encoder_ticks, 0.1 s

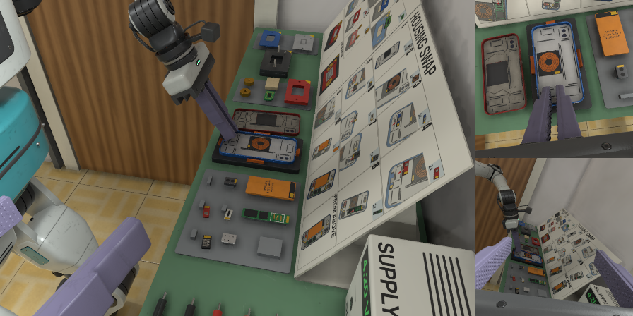R joints 15 49 19 115 -52 76 -58, 402 -205 303, 24 97 -7, 93 -21 29, 128. L joints 93 71 -103 140 -127 74 76, 423 258 40, 50 0 -87, 0 -100 0, 8. Torso joints 280. Camera 564 -354 533, -15 73 -67, 98 20 0
2223,2601,2261,3359,1452,2913,1383,128,3102,2853,876,3638,605,2885,2908,8,280

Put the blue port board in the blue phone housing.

2224,2601,2261,3359,1452,2913,1383,128,3099,2853,874,3637,601,2883,2909,8,280
